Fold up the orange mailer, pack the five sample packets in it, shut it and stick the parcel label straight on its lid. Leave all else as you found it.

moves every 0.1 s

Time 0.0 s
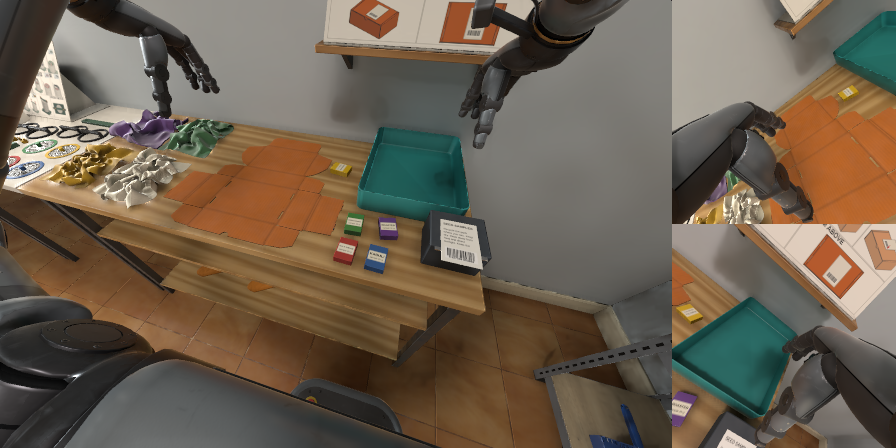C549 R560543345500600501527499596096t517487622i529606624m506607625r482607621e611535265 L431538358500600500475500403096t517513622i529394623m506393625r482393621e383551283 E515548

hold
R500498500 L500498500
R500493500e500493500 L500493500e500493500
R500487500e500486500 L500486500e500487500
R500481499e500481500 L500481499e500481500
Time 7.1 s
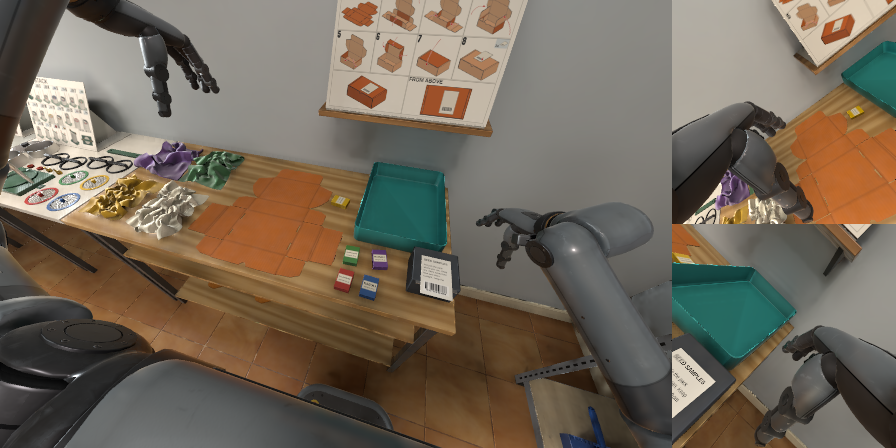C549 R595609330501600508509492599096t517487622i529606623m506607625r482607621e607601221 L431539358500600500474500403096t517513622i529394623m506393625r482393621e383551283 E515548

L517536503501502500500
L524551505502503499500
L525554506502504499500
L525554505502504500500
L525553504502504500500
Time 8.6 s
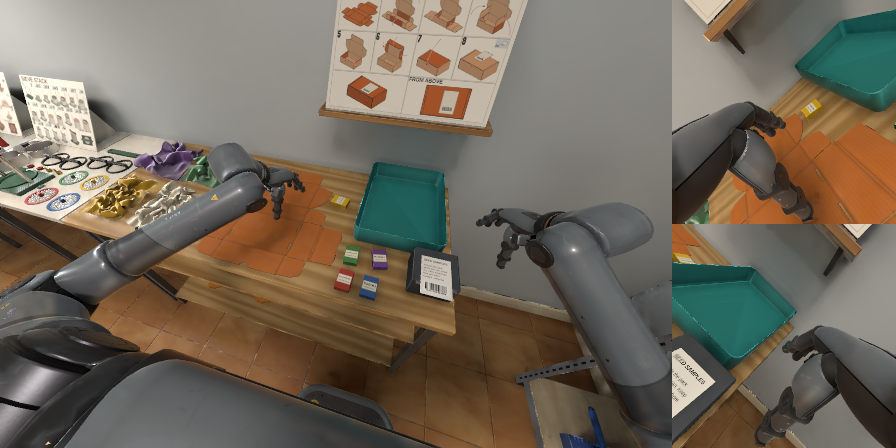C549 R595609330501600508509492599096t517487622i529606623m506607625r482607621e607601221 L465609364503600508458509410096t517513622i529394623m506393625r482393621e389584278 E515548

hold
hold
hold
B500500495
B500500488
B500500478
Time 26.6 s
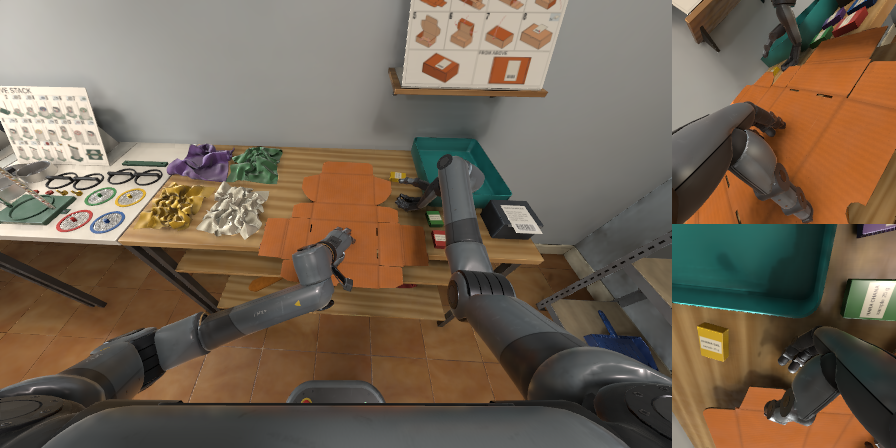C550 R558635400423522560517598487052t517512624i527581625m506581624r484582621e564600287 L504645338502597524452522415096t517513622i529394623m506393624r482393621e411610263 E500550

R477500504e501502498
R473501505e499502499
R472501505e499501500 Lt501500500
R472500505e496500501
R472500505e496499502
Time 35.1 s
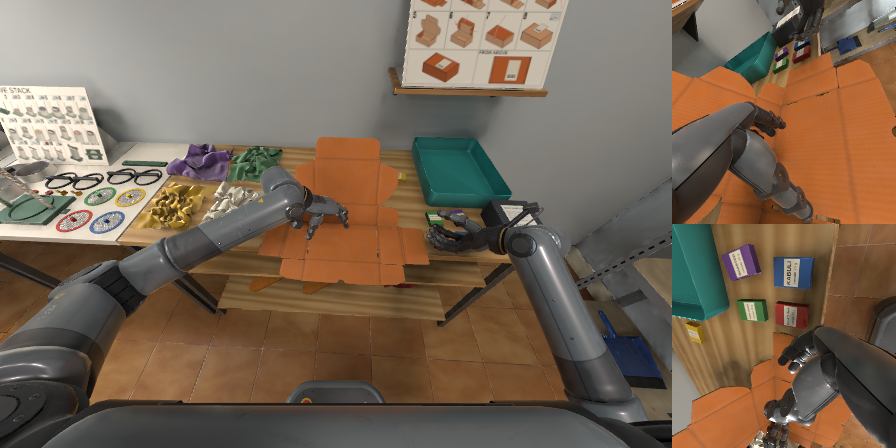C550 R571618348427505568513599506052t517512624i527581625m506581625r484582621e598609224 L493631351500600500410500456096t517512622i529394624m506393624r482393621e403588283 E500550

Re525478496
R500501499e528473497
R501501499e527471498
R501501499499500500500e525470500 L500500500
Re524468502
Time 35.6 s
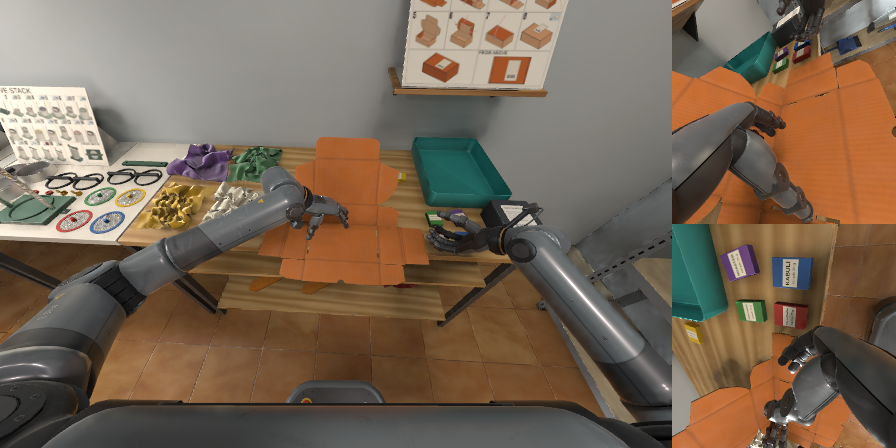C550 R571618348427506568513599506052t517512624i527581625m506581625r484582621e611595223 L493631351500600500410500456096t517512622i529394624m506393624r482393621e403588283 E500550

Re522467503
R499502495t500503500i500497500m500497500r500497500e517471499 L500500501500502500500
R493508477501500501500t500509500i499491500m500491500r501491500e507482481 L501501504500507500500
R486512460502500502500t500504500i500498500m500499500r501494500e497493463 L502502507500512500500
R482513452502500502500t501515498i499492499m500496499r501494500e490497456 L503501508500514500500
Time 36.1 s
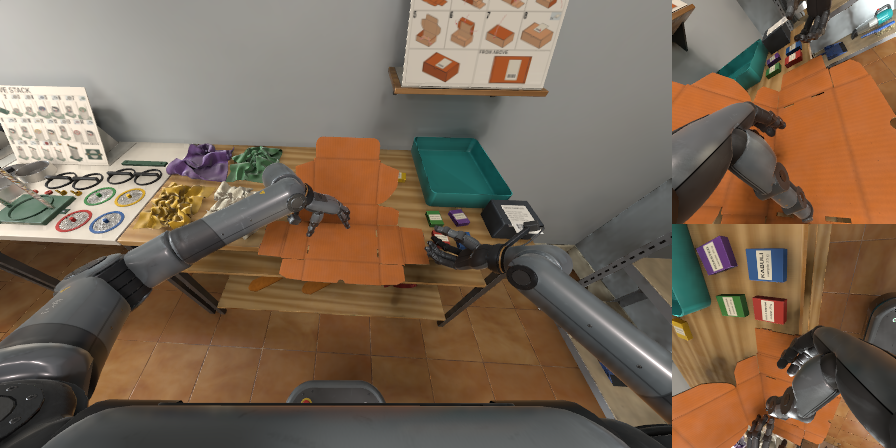C550 R567621336427503568512599508041t517518624i526575625m506576625r485575621e618583215 L494632353500600500405500468096t517512622i529394624m506393624r482393621e405587285 E500550

R481514452502500502500t500502500i500496500m500496500e487496455 L502501508500515500500
R482514453502500502500t500503500m500495500r500497500 L502503509500515500500
R482514454502500502500i500500501m500501500r500498500 L502503510500514499500
R481515455502500502500t501513497i499493498m500498499 L503502509500513499500
R477515460502501502500t499500500i500499500m500498500e492483475 L502502507501512500500
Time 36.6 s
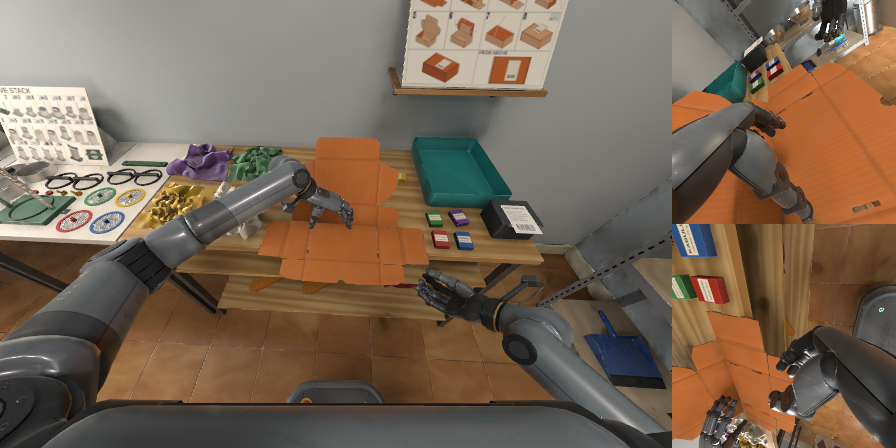C550 R557630310427499568509599511025t518528622i525568624m506572624r485571621e609580192 L495634358500600500400500494096t517512622i529394624m506393624r482393621e412584292 E500550

R465516476501502505500t500506499i500496499m500496500e485506484 L501504504
R454517490501502507500t499494502i500503501m500499501e465537486 L500507502
R449516497502502508500 L500508500
R448516497501503508500 L499508500
R448516497501503508500t500498500 L499508500500500500500
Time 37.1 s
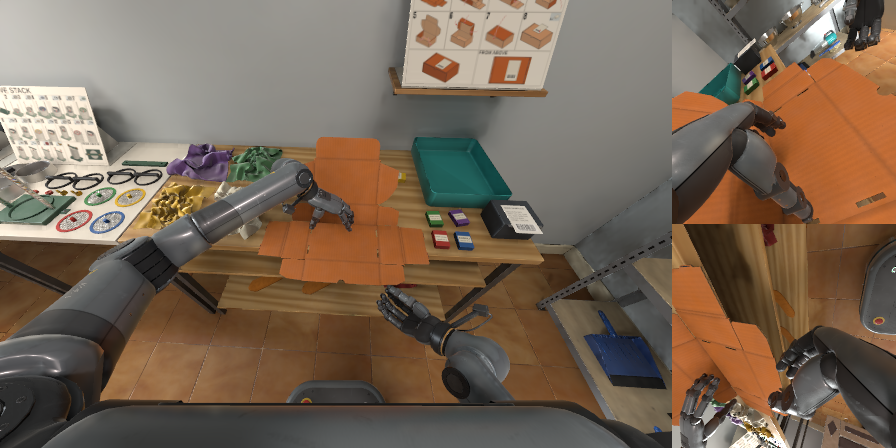C550 R531639305432487572496599513030t517524624i526570625m506571625r485571621e590594184 L495637359500600500400500498096t517512622i529394624m506393624r482393621e414585293 E500550

R453515498501502507500i500501500 L500508499
R468513503 L500508500
R483512507 L500509500
R490512508 L500509500
R491510508 L500508500
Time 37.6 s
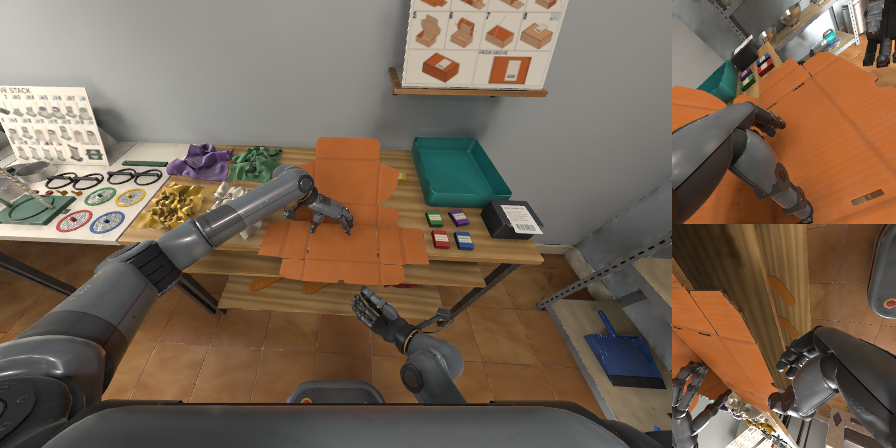C550 R518646308433484573491599514031t517523624i526571625m506571625r485571621e575604185 L495642359500600500400500498096t517512622i529394624m506393624r482393621e415586292 E500550

R494506505 L500504500
hold
hold
L501500500
hold
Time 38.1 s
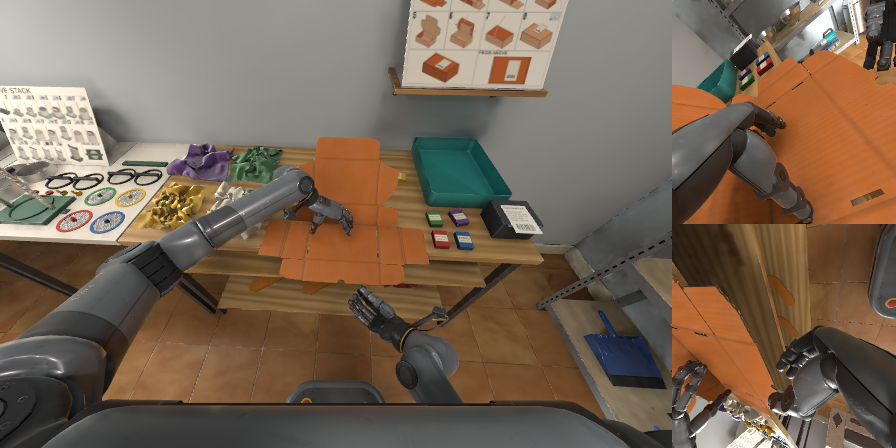C550 R517647309433484573491599514031t517523624i526571625m506571625r485571621e573606186 L495643359500600500400500498096t517512622i529394624m506393624r482393621e415587292 E500550

L500501500
L500504500
L500508500
L500510500
R499500502 L500510500
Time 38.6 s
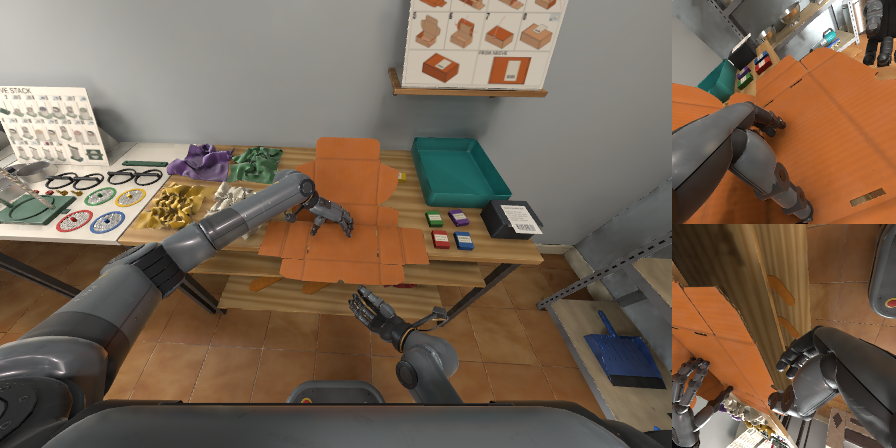C550 R517647309433484573492599514031t517523624i526571625m506571625r485571621e573606187 L495645359501600501400501498096t517512622i529394624m506393624r482393621e416588292 E500550

R493500509
R487500516 L499508500m500500501
R485500520
R486498517
R492487509e489505504 Lm500499502
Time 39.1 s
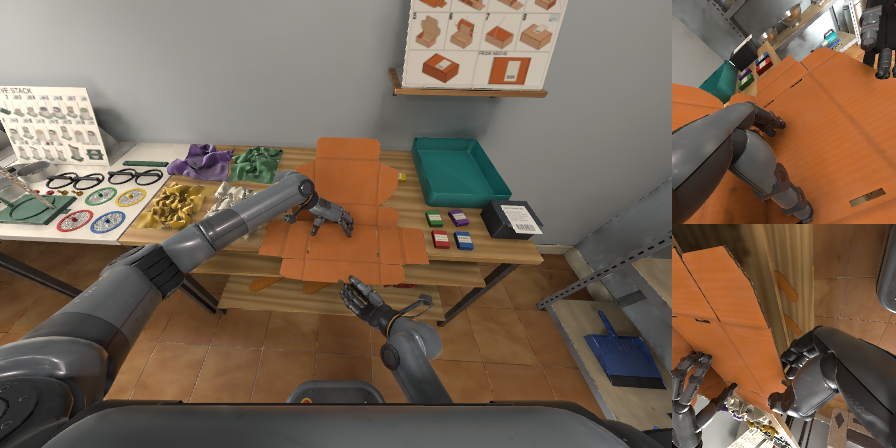C550 R510646316433484573491599514031t517523624i526571625m506571625r485571621e566612192 L496645359502600501400502498096t517513622i529394624m506393624r482393621e416588292 E500550

R498477504499500499500e493500498
R500473505e492501499
R500472511500499498500i500497500e494505506 Le501498502
R500475517502496492500e502510518 Lt501500500
R500478524504492486500i500495500
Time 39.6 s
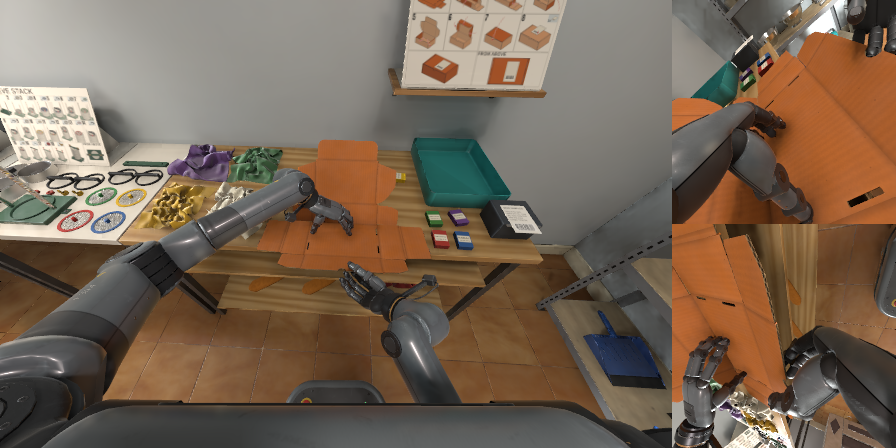C550 R510633321429490570500599514032t517523624i526574625m506571625r485571621e564614195 L496644360502600502400502498096t516514621i529394623m506394625r482393621e416587293 E500550

R501483529502490481500i499494499
R501487532499489479500 Lt501498501m500497500
R502492534497488478500i500496499
R504497535496489478500
R506503533494491479500
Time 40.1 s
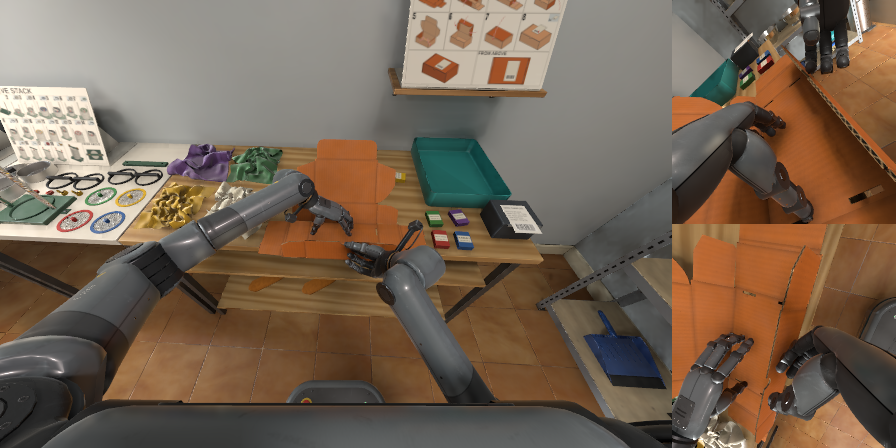C550 R511629333419520555532594512029t517523624i525567624m506571625r485571621e571622223 L495645360501600502400501497096t517512622i529394623m506392625r482393621e416587293 E500550

R505510530492493480500
R505515526490495481500i500503501e504496554
R505516521490496483500i501506502
R504512513493498489500i501508502
R503506505499500498500i501511502 Lt500501500m500502501
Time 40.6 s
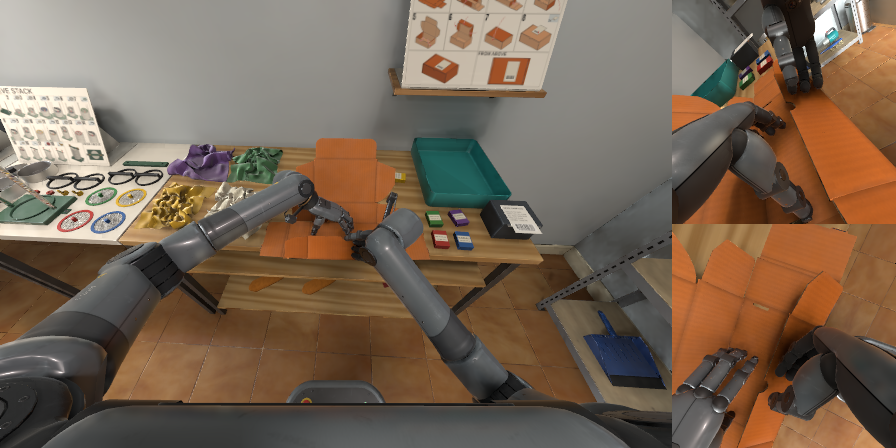C550 R512635344425552542558582502023t517523624i525560623m506566624r485571621e572621248 L495645360502600502400502497096t516512622i529394623m506390624r482393621e416588293 E500550

R500497493507502510500i501515503m500506501 L499508499498501502500
R498490481512505520500i501516503m500506501 Lm500503501
R496489471512508524500i501513502m500502500 L499508498t501501500m500504501
R495492466509511526500i501508501 L499508498m500504501
R495500466507513528500m500499500e486488422 Lm500504501
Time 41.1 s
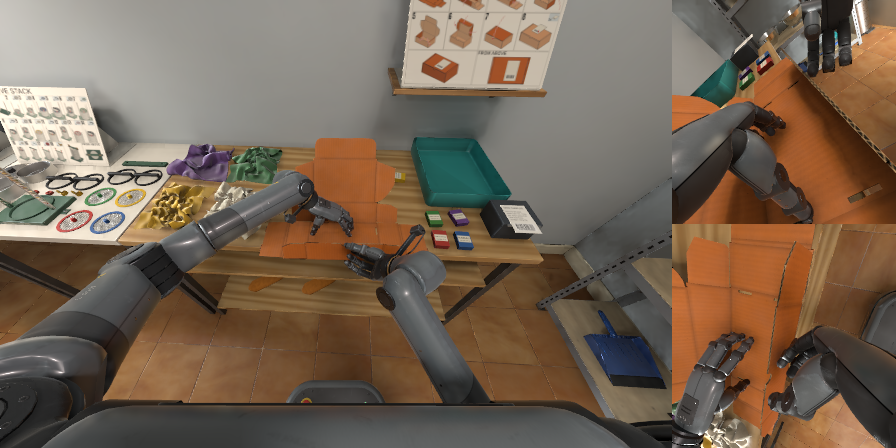C550 R510629330420512559524596513035t517523624i526578626m506572625r485571621e569621220 L495645360502600501400502497096t517513622i529394623m506391624r482393621e416587292 E500550

R497506469506513526500i500501500e486482430 Lm500504501
R500506481504508516500i500495499
Ri499493499 Lm500505501
hold
Ri500497500 Lm500506502
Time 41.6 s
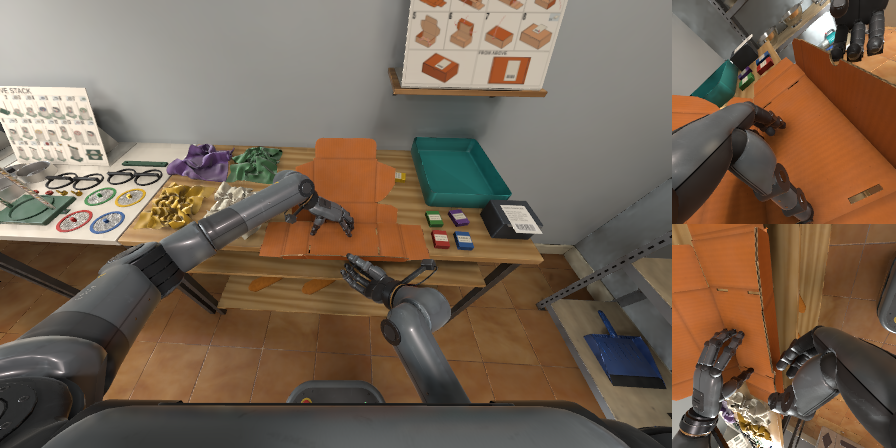C550 R510630323426494567507598517032t517523624i526572625m506571625r485571621e565616201 L496645359502600501400502498096t517514622i529394623m506391624r482393621e416587292 E500550

hold
Lt501499500
hold
R499501501 Lt501499500m500507502
Lt501498501
hold
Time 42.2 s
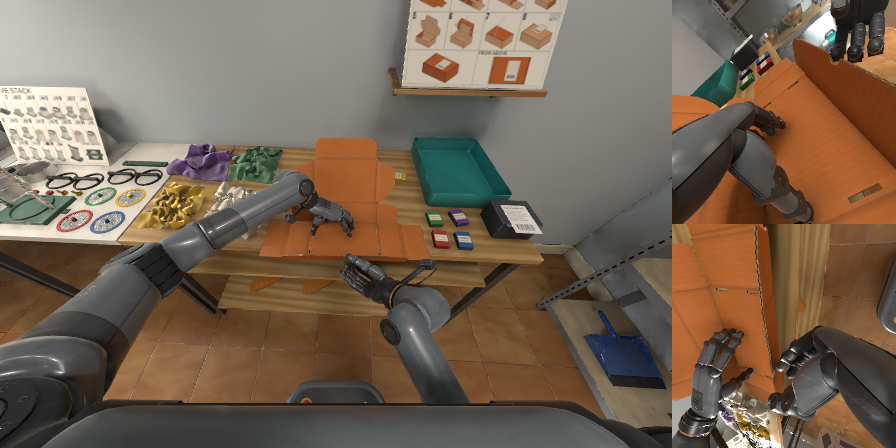C550 R510630323426494567507598517031t517523624i526571625m506571625r485571621e566616201 L496645360502600501400502498096t517514621i529394623m506391624r482393621e416587292 E500550

Lt501497501m500508502
Ri500498500m500499500
R511503495502499498500t500505500i499494500m500495500r500495500 Lm500508502
R527507485507497494500i499494500m500495500 Lt501497501m500509502
R537509483512492484500t500505500i499493500m500495500r500495500 Lt501496501
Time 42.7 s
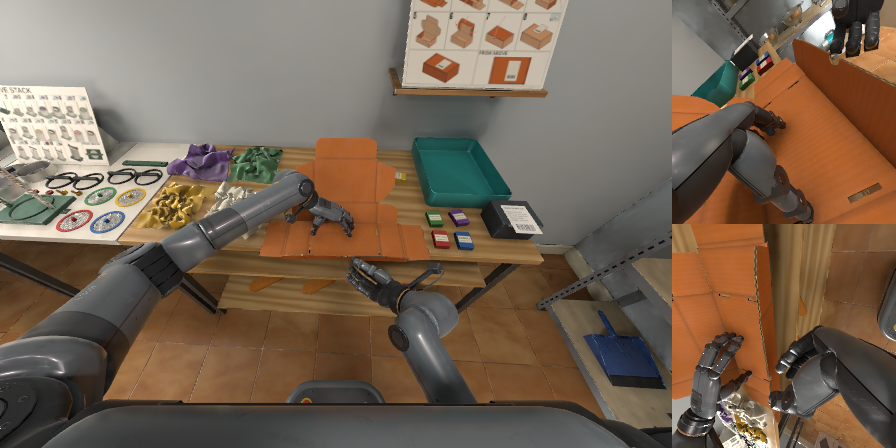C550 R513631321425494565509598519026t517525624i525567625m506568625r485568621e571613197 L496645359502600501400502498096t517513621i529394623m506391624r482393621e416587292 E500550

R540509489517487471500t500504500i499493500m500495500r500495500
R539508494520484463500t500504500i499493500m500495500r500495500e548476499 Lt502495501m500510502
R538508495521482461500t500504500i499493499m500495500r500495500
R537508495521482461500t500504500i499493499m500494500r500495500 Lt501495501
R537508494521483462500t500504500i499494500m500494500r500495500
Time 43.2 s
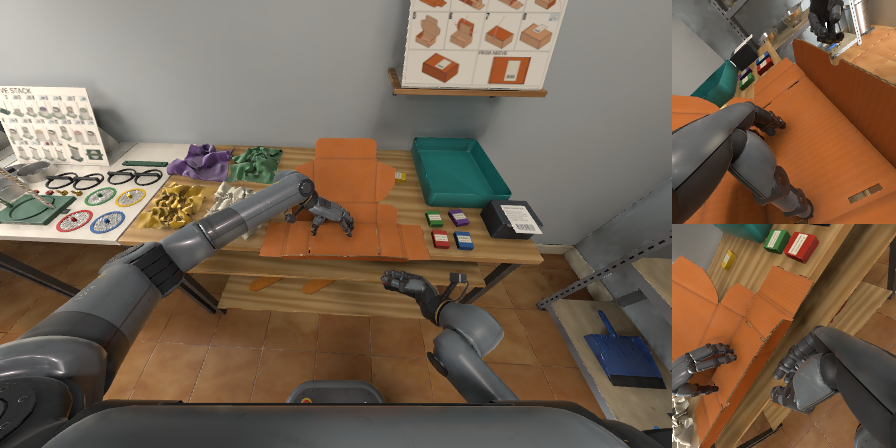C550 R536636315415530543552559562009t517532624i524556625m506560625r486560621e595599195 L496645360502600501400502498096t518511622i529394623m506392624r482393621e416587292 E500550

R527506495516488472500t500505500i500495500m500494500r500495500 Lm500511503
R510502498507495488500t500505500m500494500r500495500
R501501501t500505500r500495500 Lt500498500
Rt500505500r500496500 Lm500511502
Rt500501499m500499499
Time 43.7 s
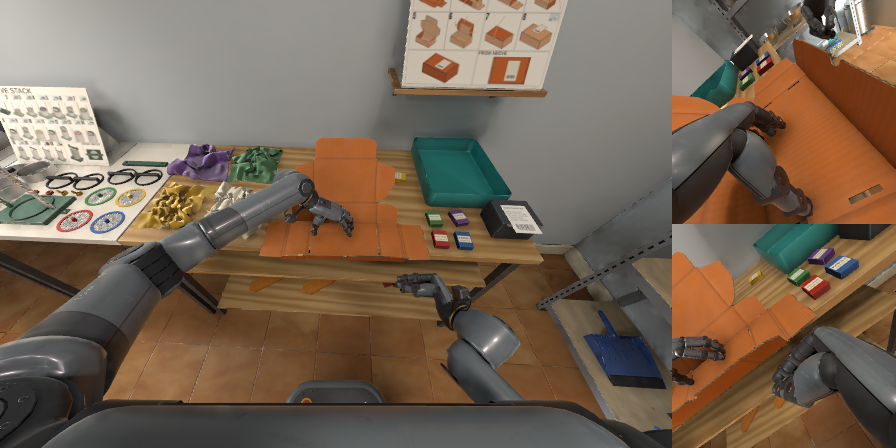C550 R543638313420546539556534575000t517539624i524551625m506552625r487553621e598595193 L496645360502600501400502498096t518510622i529394623m506392625r482393621e416587292 E500550

Rt501510496i500494497m500497498 Lt500498501
Rt503521492i499488495m500494497
Rt504529486i499483492m500492496 Lt500497501
Rt503520492i499488495m500495498 Lm500511501
Rt502510496i499492497m500497499 Lt500498500
Rt501501499i500497499m500499500 Lt499498500
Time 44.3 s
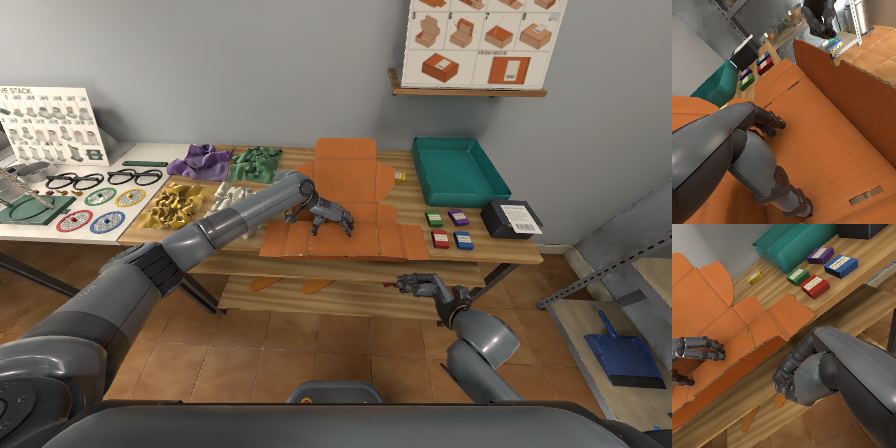C550 R543638313420546539556535575000t516543622i524552625m506550624r487552621e598595193 L496645360502600501400502498096t518510622i529394623m506393624r482393621e416587292 E500550

Rt501498499i500499499m500501500
Rt500499499
Ri500499500
Rt500501500i500499500m500499500 Lm500510502
Rm500499500
Rt501502500
Lm500509502
R500501502
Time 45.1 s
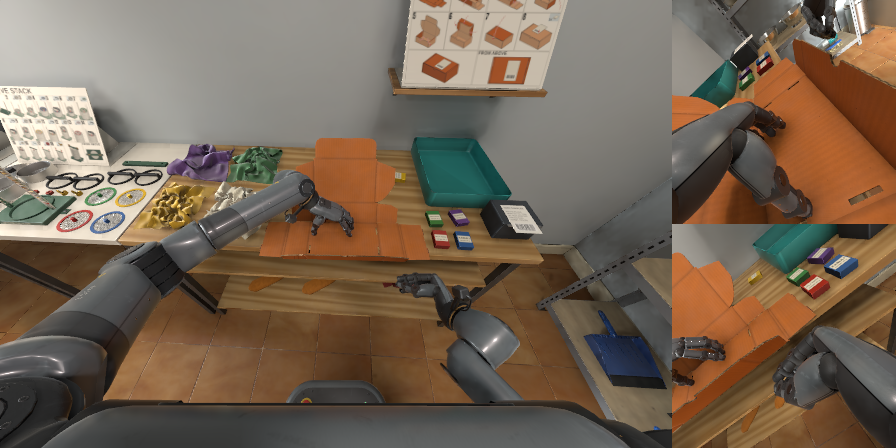C550 R543638313420546539556535575000t516540622i524552625m506550624r487552621e598595193 L496645360502600501400502498096t517510622i529394623m506393624r482393621e416587292 E500550

R503501514500499500500
R506501527500497500500
R507500533500495500500i500498500e526499540
R507500534499495499500e527495543
R506498534499494499500t501502500i500498499
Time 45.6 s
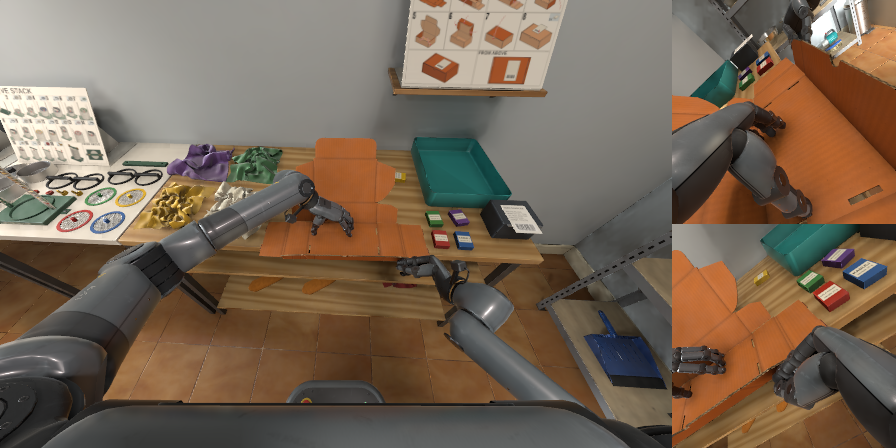C550 R546638328417546533551535579000t516540623i524551625m506550624r487552621e607595209 L496645359502600501400502498096t517510622i529394623m506394625r482393621e416587292 E500550

R504497534500492500500t501503500i500497499 Lt500498500
R498499534500491500500i500498499
R491500533500491500500 Lm500508502
R483499527500490499500i500499499
R476496519500489499500
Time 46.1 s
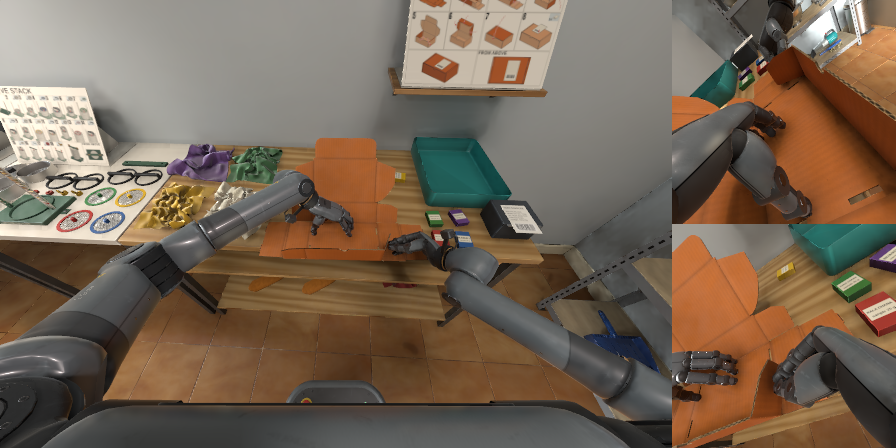C550 R541637343413545517535534587000t516540623i524551625m506551624r487552621e616589234 L496645359502600501400502498096t517509622i529394623m506393625r482393621e416587292 E500550

R471496510499489499500t501502499
R472496503499489500500
R500494500500493500500e512472517
R533493500500497500500e520452507
R537495502e516455506
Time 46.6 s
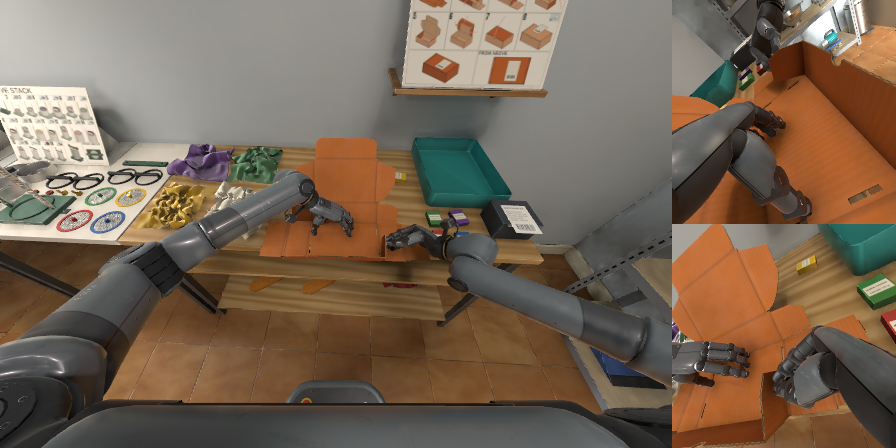C550 R541633344411545506523535591000t516540623i524552625m506551624r487552621e621577246 L496645359502600501400502498096t517509622i529394623m506393625r482393621e416587292 E500550

R523497507500499500500e508469510
R515499510
R513499510499498499500 Lm500507502
R514499509 Lt501499501
R516499510
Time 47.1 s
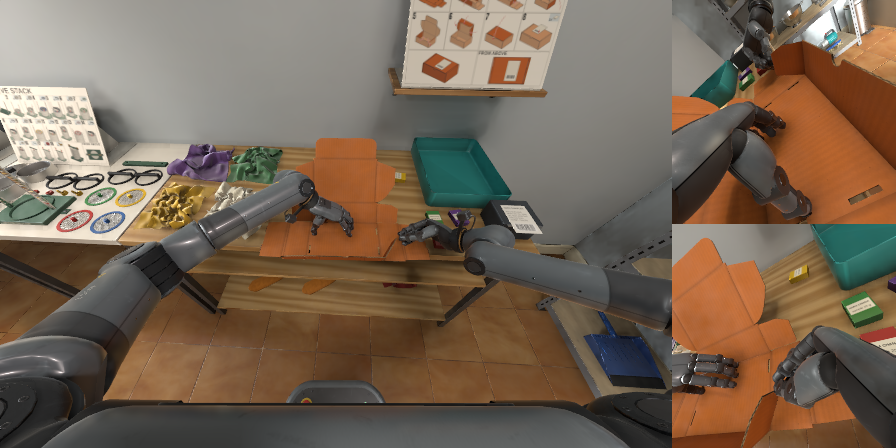C550 R550632349411546503521535591000t516540623i524552625m506551624r487552621e624561254 L496645359502600501400502498096t517509622i529394623m506394625r482393621e416587292 E500550

R517500514
R520499526500499500500 Lt501499500
R519498538 Lm500506501
R512501547500501500500
R505503553500504499500
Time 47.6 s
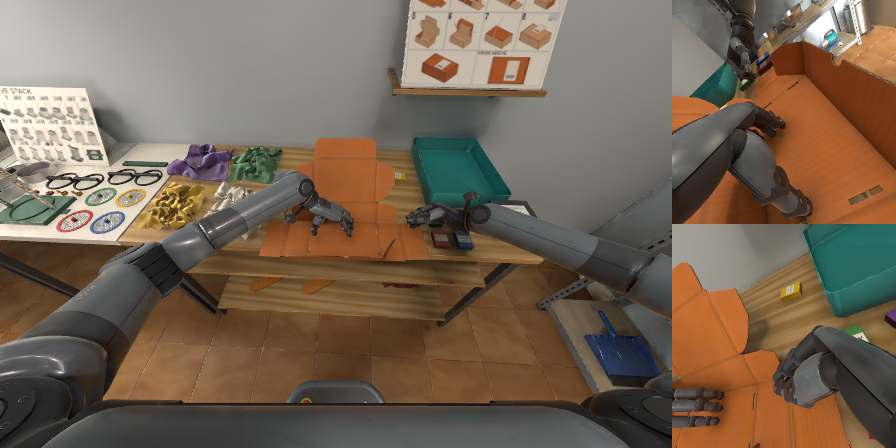C550 R558632367411545504522535591000t516540623i524552625m506551624r487552621e620566261 L496645360502600501400502498096t517509622i529394623m506394625r482393621e416587292 E500550

R502504554500505499500
R499505553500505499500t501503500e476515536
R491507549500504499500e472512537 Lm500505501
R478507537500503499500
R462506516i500497499
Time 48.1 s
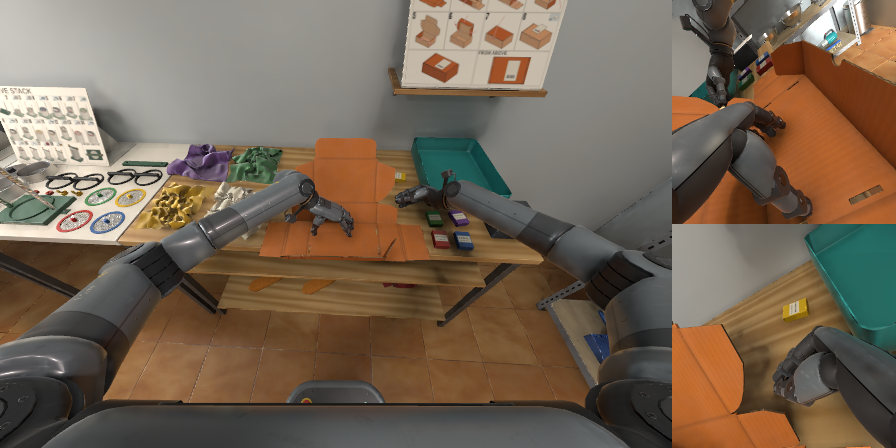C550 R552635391411545509528535589000t516541623i524552625m506551624r487552621e606575280 L496645359502600501400502498096t518509622i529394623m506394624r482393621e416587292 E500550

R462506499
R484509490t500502499
R505510485
R510506477
R506503470t500501499i500498499
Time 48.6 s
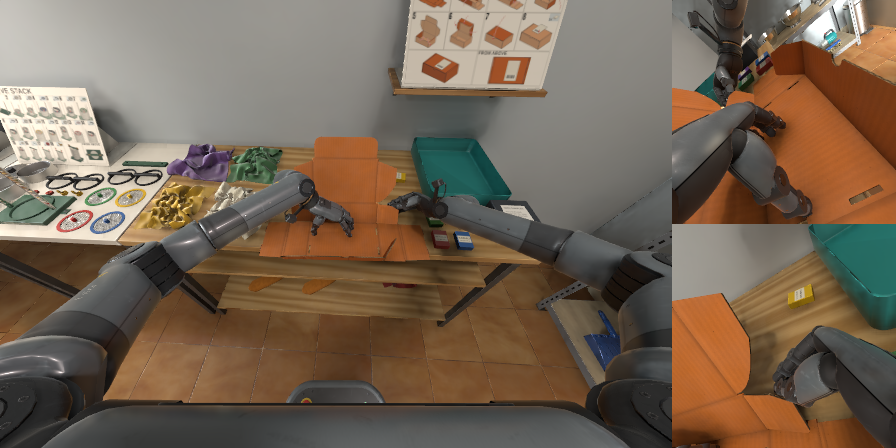C550 R548637382412546510528534589000t516541623i524552625m506551624r487552621e609572278 L496645359502600501400502498096t518509622i529394623m506394624r482393621e416587292 E500550

R502501468500499500500e518485481
R498500469e515486483 Lt500499500
R491500470499498501500e512497481 Lm500504502
R482499473499498501500
R474496480500498500500
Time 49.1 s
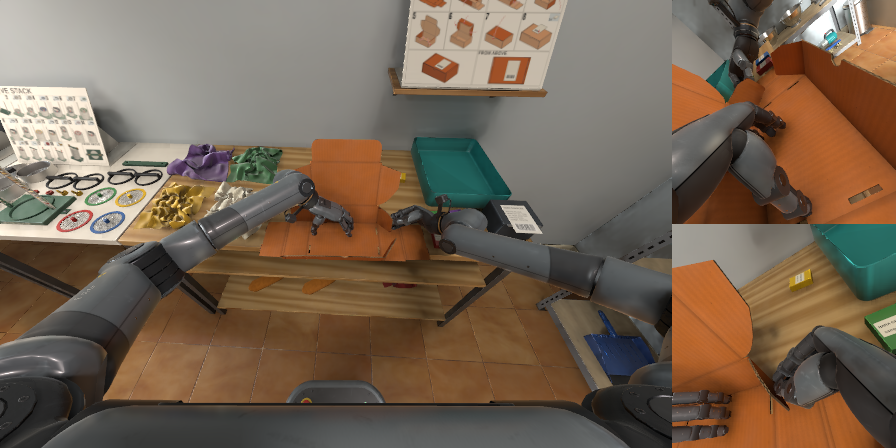C550 R543637366412546508526535590000t516541622i524552625m506551624r487552621e616570267 L496645360502600501400502498096t517509622i529394623m506393625r482393621e416587292 E500550

R470494489500498500500
R467495499500498501500
R472497504
R485499504500499500500
Ri500497500
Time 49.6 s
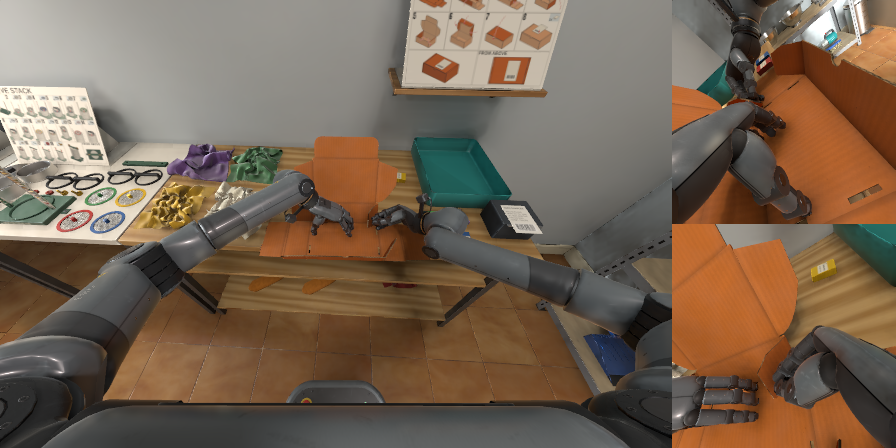C550 R531634365411546506524535591000t516541622i524552624m506551624r487552621e613579266 L496645359502600501400502498096t517509622i529394623m506393625r482393621e416587292 E500550

Rt501502500
Ri500497499
hold
hold
R500502502 Lm500504501
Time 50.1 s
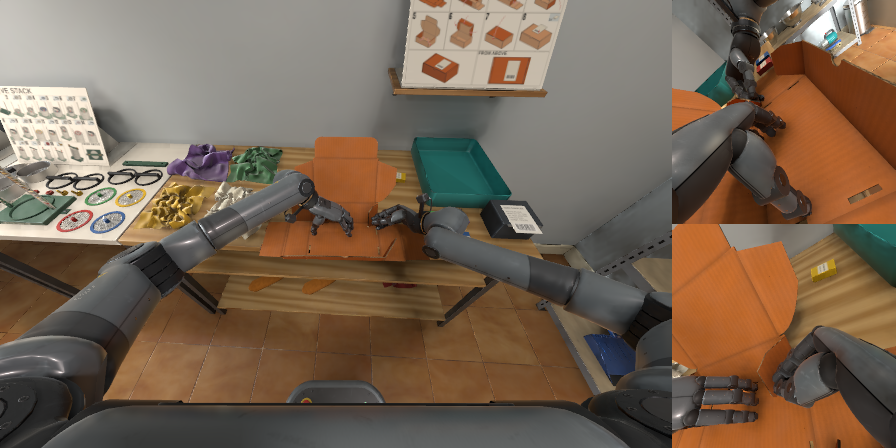C550 R531634365411546506524535591000t516540623i524551625m506551624r487552621e613579266 L496645360502600501400502498096t517509622i529394623m506393625r482393621e416587292 E500550

hold
Lt501499500
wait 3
Ri500498499
hold
R500501501
R516498500t500498500i500503501m500504501r500504501
R538494499t500485501i501516502m500515502r499515501
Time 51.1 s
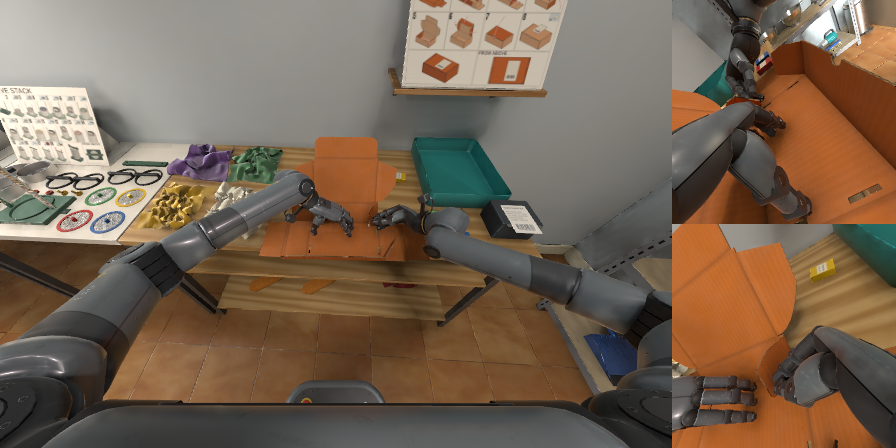C550 R532634365411546506524535591000t516540623i524551624m506551624r487552621e615577266 L496645360502600501400502498096t517509621i529394623m506393625r482393621e416587292 E500550

R548491490500502500500t500475501i502525501m500525501r498525500
R546492477500505500500t500476500i502524500m500526500r498525499
R534496470500508501500i502516498m500517498
R522499470500509502500i501507499
R516501471500510503500m500502499
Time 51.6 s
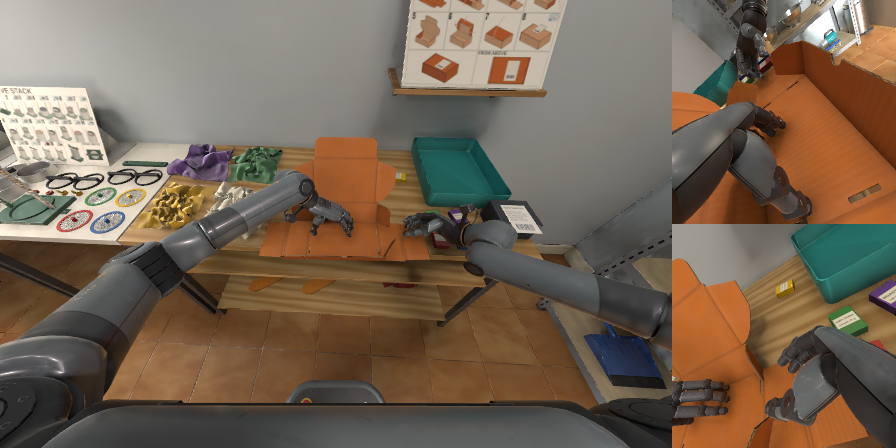C550 R554631355412546514532535588049t516514624i526579625m506580625r484581621e623567248 L495645360502600501400502498096t518509621i529394623m506393625r482393621e416587292 E500550

R511502471501511504500
R508504469502513504500
R507505468502515504500
R506508466502517505500
R504515463503519507500
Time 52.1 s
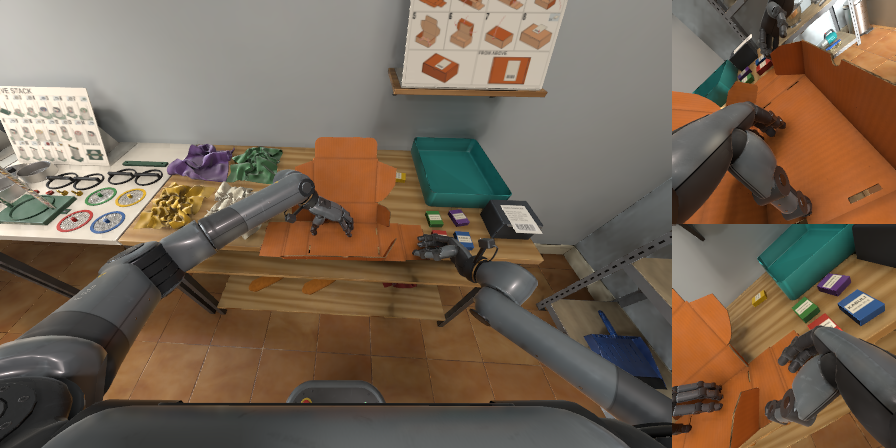C550 R560633336416539539552535578052t516513623i527581625m506581624r484582621e615587215 L495645360502600501400502498096t518509621i529394623m506393625r482393621e416587292 E500550

R502523463504521508500
R498533468505521508500
R493538476506519508500
R493527487504511505500 Lm500505501
R496510496501504502500
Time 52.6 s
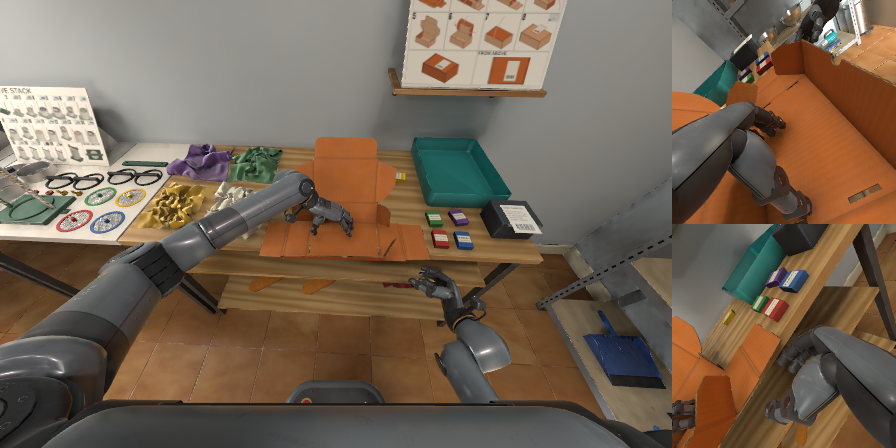C550 R560647321429524567570537561052t516513623i527581625m506581624r484582621e576606188 L496645360502600501400502498096t517508621i529394623m506393625r482393621e416587293 E500550

hold
R501501501
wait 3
Lm500505502
hold
hold
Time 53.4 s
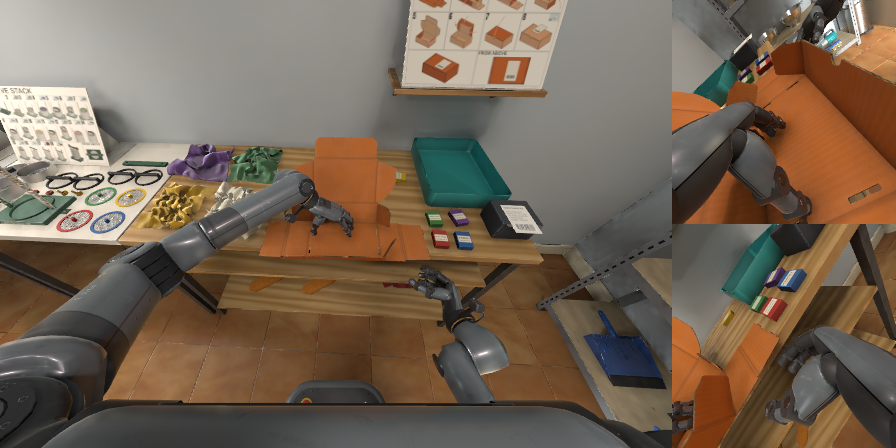C550 R559648321430524567570538560052t516513623i527581625m506581624r484582621e574606188 L496645360502600501400502498096t518509621i529394623m506393625r482393621e416587292 E500550

hold
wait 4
R500510502
R500517503
R500513510
R501505517
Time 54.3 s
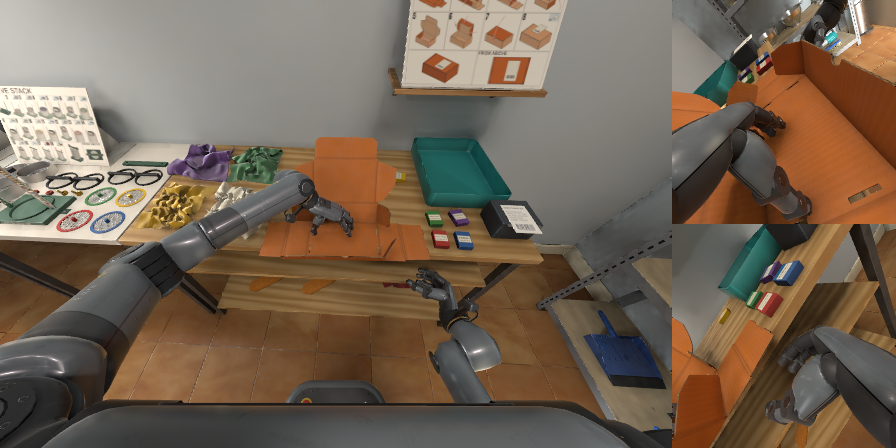C550 R559652324430524567570538560052t516513623i527581625m506581624r484582621e574608190 L496645360502600501400502498096t518509621i529394623m506393625r482393621e416587292 E500550

R501501521
R501498520
R501485513500498500500e516499509
R502471506500497500500e526491502
R499465507501496500500e527490504
